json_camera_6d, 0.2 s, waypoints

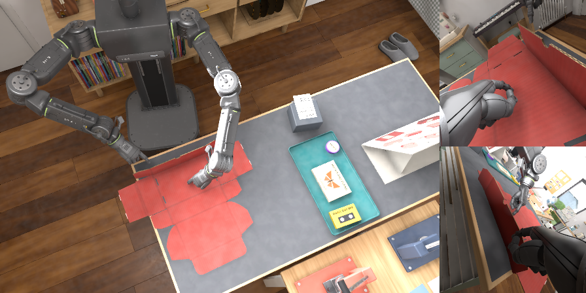R -336 47 1444, 0 46 89, 86 46 -23, 0, tips 27 66 79, 24 92 102, 4 34 54, -8 32 50, -19 31 46. L -76 130 1474, 3 16 99, 83 -56 6, 0, tips 28 -66 79, 24 -92 101, 5 -34 54, -9 -32 49, -19 -31 46. Base. Camera 1440, 3 -36 -93
{"right": {"position": [-0.336, 0.047, 1.444], "rotation": [0.513, -0.763, 0.394, 0.859, 0.457, -0.232], "gripper": 0.000, "thumb": [0.027, 0.066, 0.079], "index": [0.024, 0.092, 0.102], "middle": [0.004, 0.034, 0.054], "ring": [-0.008, 0.032, 0.050], "little": [-0.019, 0.031, 0.046]}, "left": {"position": [-0.076, 0.130, 1.474], "rotation": [-0.558, -0.816, 0.149, 0.829, -0.556, 0.058], "gripper": 0.000, "thumb": [0.028, -0.066, 0.079], "index": [0.024, -0.092, 0.101], "middle": [0.005, -0.034, 0.054], "ring": [-0.009, -0.032, 0.049], "little": [-0.019, -0.031, 0.046]}, "base": [0.000, 0.000, 0.000]}

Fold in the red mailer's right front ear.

{"right": {"position": [-0.358, 0.053, 1.453], "rotation": [0.765, -0.639, 0.077, 0.625, 0.710, -0.325], "gripper": 0.000, "thumb": [0.027, 0.066, 0.079], "index": [0.024, 0.093, 0.101], "middle": [0.004, 0.034, 0.054], "ring": [-0.008, 0.031, 0.049], "little": [-0.018, 0.031, 0.047]}, "left": {"position": [-0.074, 0.132, 1.482], "rotation": [-0.565, -0.811, 0.151, 0.822, -0.568, 0.027], "gripper": 0.000, "thumb": [0.027, -0.065, 0.080], "index": [0.021, -0.086, 0.103], "middle": [0.005, -0.034, 0.054], "ring": [-0.009, -0.032, 0.050], "little": [-0.019, -0.031, 0.047]}, "base": [0.000, 0.000, 0.001]}
